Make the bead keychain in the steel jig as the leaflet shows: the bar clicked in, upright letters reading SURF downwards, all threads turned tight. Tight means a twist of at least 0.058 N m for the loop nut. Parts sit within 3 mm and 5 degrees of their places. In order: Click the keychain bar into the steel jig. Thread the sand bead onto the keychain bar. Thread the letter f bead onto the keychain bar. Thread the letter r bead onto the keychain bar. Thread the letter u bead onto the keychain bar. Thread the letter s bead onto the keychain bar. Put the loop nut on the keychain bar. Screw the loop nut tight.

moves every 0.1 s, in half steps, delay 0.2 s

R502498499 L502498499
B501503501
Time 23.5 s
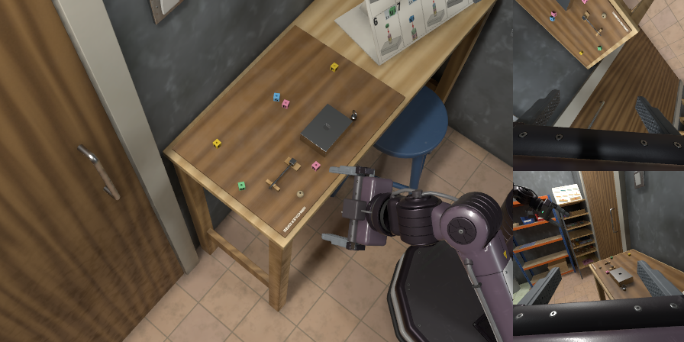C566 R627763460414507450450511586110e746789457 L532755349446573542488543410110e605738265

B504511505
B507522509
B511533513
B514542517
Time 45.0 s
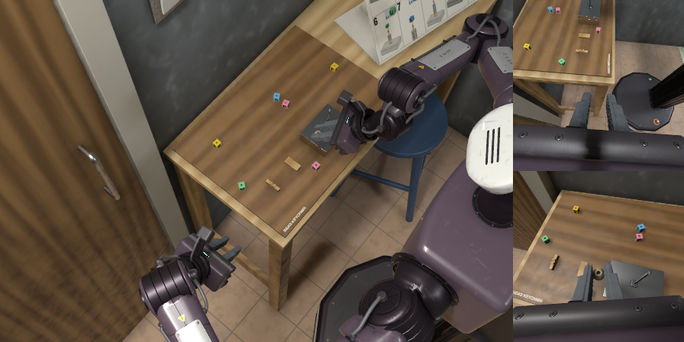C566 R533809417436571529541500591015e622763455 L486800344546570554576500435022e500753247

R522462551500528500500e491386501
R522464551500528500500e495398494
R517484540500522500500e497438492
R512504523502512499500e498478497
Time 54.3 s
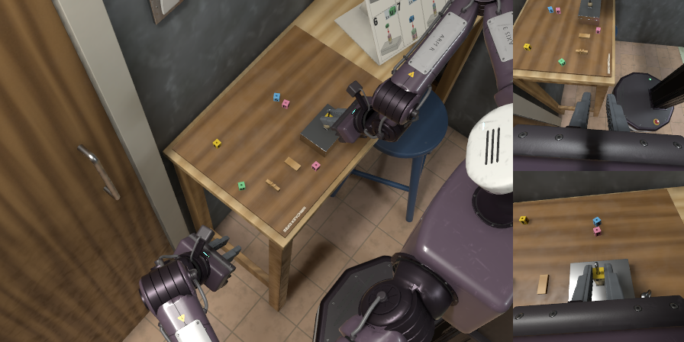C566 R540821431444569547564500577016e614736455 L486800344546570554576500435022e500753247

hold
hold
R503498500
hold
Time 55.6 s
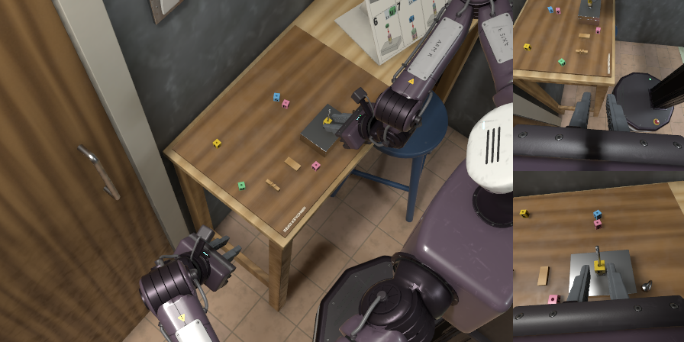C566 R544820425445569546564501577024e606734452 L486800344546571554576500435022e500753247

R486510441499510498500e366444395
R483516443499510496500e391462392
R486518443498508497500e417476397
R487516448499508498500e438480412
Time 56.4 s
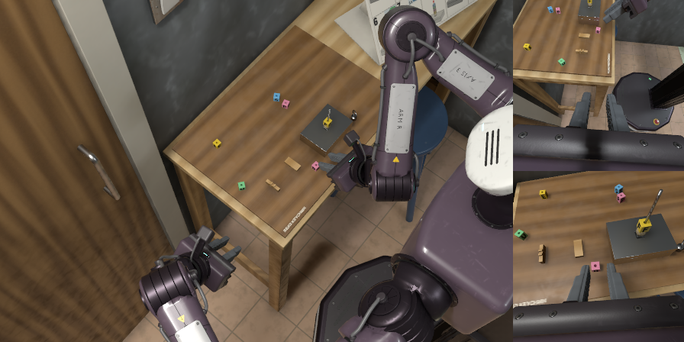C566 R538825402451572550572500570024e567719413 L485800344546570554576500435022e500753247

hold
hold
hold
R493512508500498500500e500496497
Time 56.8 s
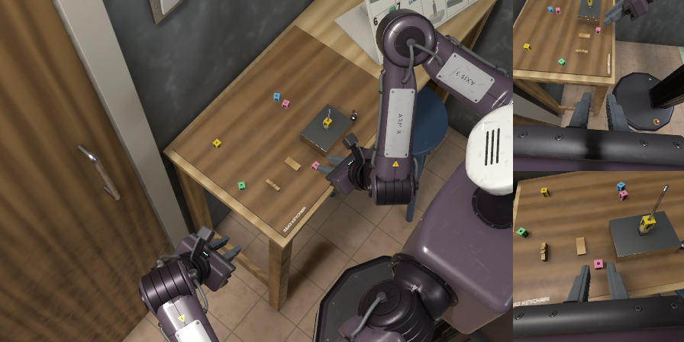C566 R538825402451572550571500570024e567719413 L486800344546570554576500435022e500753247

R485528516500496500500e499500498
R483536520500496500500e498516511
R483538520500496500500e497524517
R488536514
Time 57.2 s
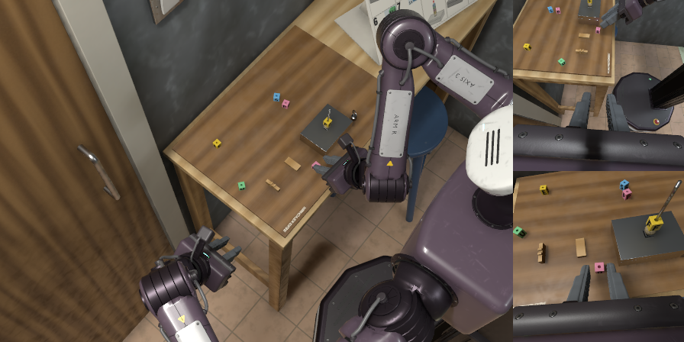C566 R535830404450572549570500571024e566720413 L485800344546570554576500435022e500753247

R493528508
R500514503
R503502500
hold
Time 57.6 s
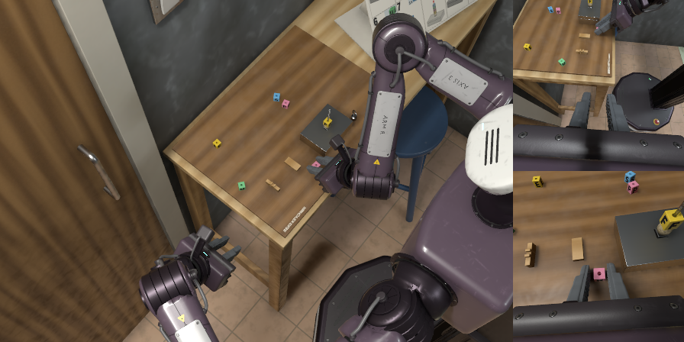C566 R532837407450572548569500572024e565725414 L485800344546570554576500435022e500753247

hold
hold
hold
hold
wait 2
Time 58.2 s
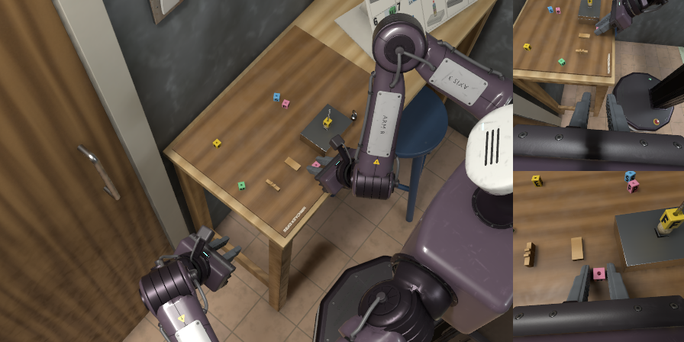C566 R532837407450572548569500572024e565725414 L485800344546570554576500435022e500753247

R503500500500500500489
hold
hold
R504498499
hold
R503498500
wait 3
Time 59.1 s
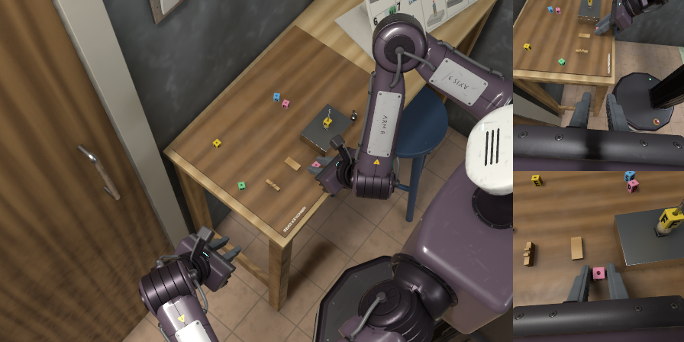C566 R533836407450572548569500572020e565724414 L486800344546570554576500435022e500753247

hold
R503488500498500501496
R504468502
R506446508500498500500
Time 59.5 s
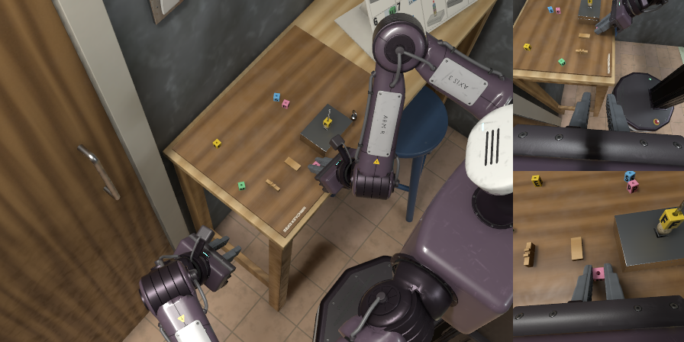C566 R533835407450572548569500572016e566724415 L485800344546570554576500435022e500753247

R508430521
R509422533500498500500e568428539
R512416543
R513414552500496500500
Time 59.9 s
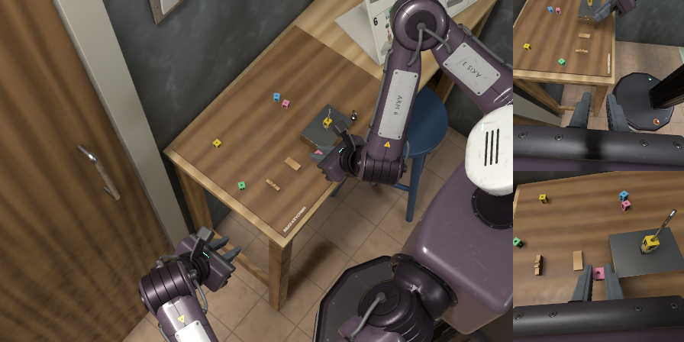C566 R534821411449572547568500573016e577711421 L485800344546570554576500435022e500753247

R517420560e630462573
R518432561500496500500e634504585
R517448560500496500500e624536585
R513472552500496500500e593544563
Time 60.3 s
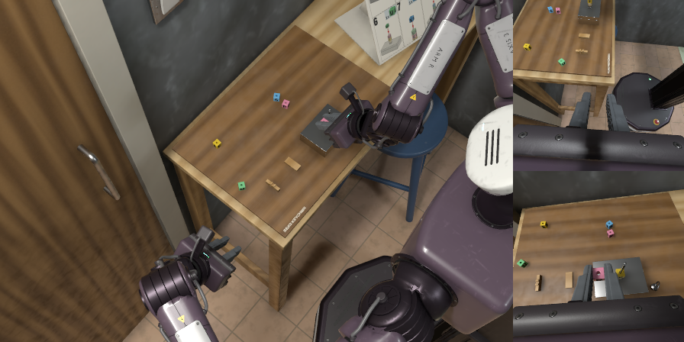C566 R537804424448572545566500575016e604703437 L486800344546570554576500435022e500753247

R509498533e550540538
R505510516e517528520
hold
R503500500
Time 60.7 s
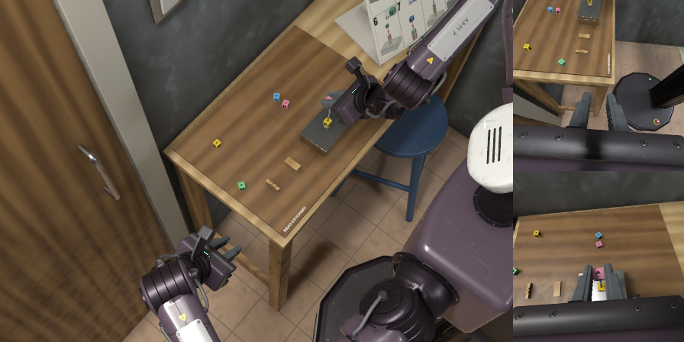C566 R538801432447572544564500577016e618711447 L486800344546570554576500435022e500753247

hold
hold
R508508494
R512518489
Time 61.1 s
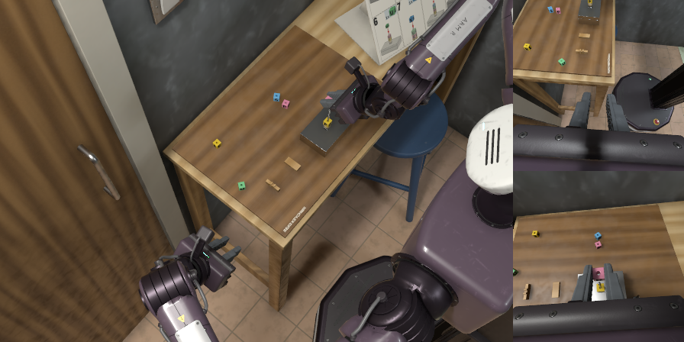C566 R539801432447572545564500576016e618711447 L486800344546570554576500435022e500753247

R510520490
R505518496e490522510
R504520499e493532515
R504526502e492532513
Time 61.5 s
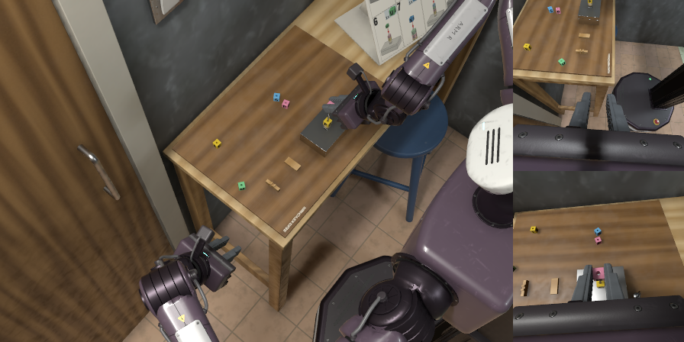C566 R540806430447572545564500576016e615714448 L485800344546570554576500435022e500753247

R503538500e486540515
R502550499e487556519
R503546500e492550516
R503534500501500502510
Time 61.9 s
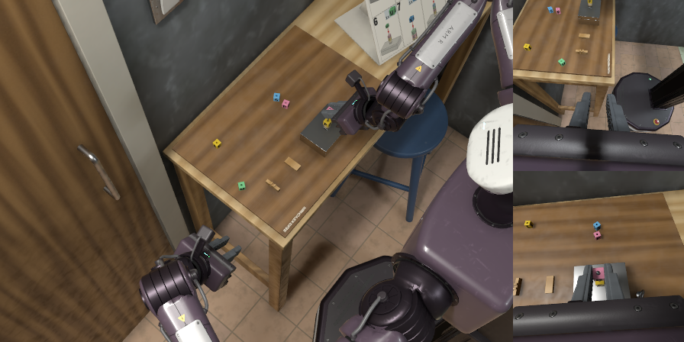C566 R540814430447572545565500576016e613723451 L486800344546570554576500435022e500753247

R503518498501500502508
hold
hold
hold
